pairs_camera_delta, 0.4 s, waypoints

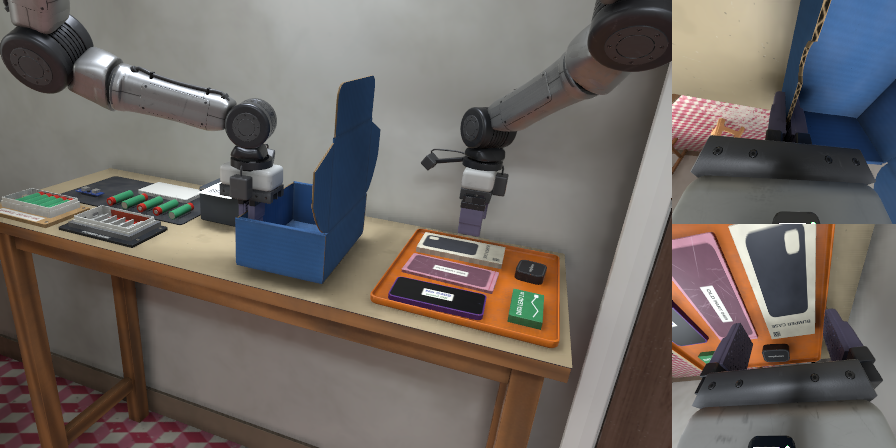R 259 -9 949, -5 93 37, 37 -33 87, 89. L -146 -2 876, -6 93 37, 94 17 -28, 3. Base. Camera 1228, 5 -93 -37

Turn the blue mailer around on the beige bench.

R: position x=+0 y=+0 z=+0 | L: position x=+29 y=+15 z=-32 rotation rx=+1.5 ry=-26.5 rz=-10.8 grip=-3 | base forward=+0 left=+0 turn_left=+0.0
